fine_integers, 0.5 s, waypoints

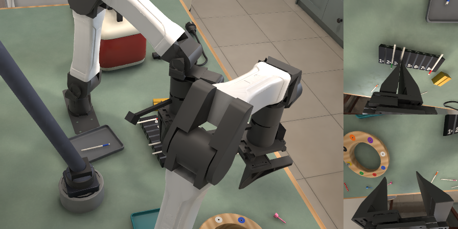R 311 -124 113, 0 -1 -100, 1 100 -1, 75. L 226 82 42, 4 0 -100, -2 100 0, 3. Camera -84 -632 809, 31 68 -66, 93 -36 7
31054,-12416,11263,-206,-31370,208,7500,22607,8197,4219,-379,31048,43,316

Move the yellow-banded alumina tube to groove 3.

31052,-12414,11264,-220,-31382,213,7500,22816,8085,3509,-287,30926,-18,146
